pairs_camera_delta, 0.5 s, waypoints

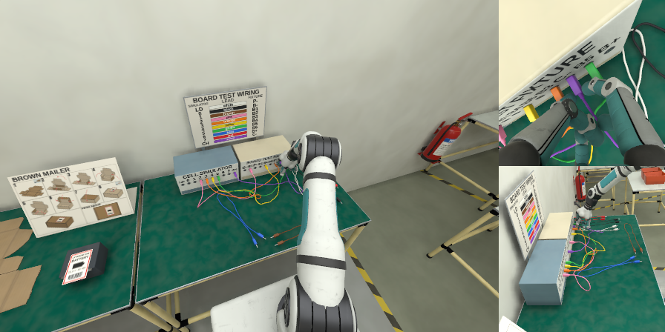R 198 -5 1170, -16 31 94, 28 93 -26, 39, tips 0 28 100, 14 -6 145, 16 22 109, -16 22 108, -15 -5 145. Base. Camera 1732, 0 -73 -68

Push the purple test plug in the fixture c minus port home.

position x=+0 y=-1 z=-3 grip=+1 thumb thumb_x=+0 thumb_y=+1 thumb_z=+0 index index_x=+12 index_y=+1 index_z=+3 middle middle_x=+0 middle_y=+0 middle_z=+0 ring ring_x=+0 ring_y=+0 ring_z=+0 little little_x=-11 little_y=-1 little_z=+3 | base forward=+0 left=+0 turn_left=+0.0
